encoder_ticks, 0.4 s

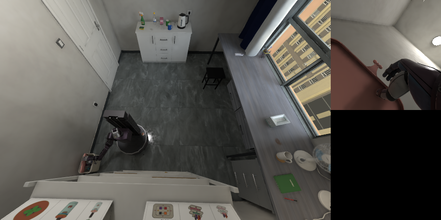R joints 6 24 23 61 -122 -70 122, 371 -600 382, 10 -99 5, 6 6 100, 31, tips 13 17 105, 18 62 105, 3 61 105, -10 61 102, -23 62 92. Torso joints 128. Base. Camera 383 603 2148, -45 -2 -90, -5 100 0
2117,2317,2304,2744,665,1249,3439,31,13,17,105,18,62,105,3,61,105,-10,61,102,-23,62,92,128,0,0,2048

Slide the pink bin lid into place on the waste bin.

2122,2263,2361,2855,753,1329,3322,30,13,17,104,18,60,105,3,61,105,-10,61,102,-23,63,91,128,0,0,2048
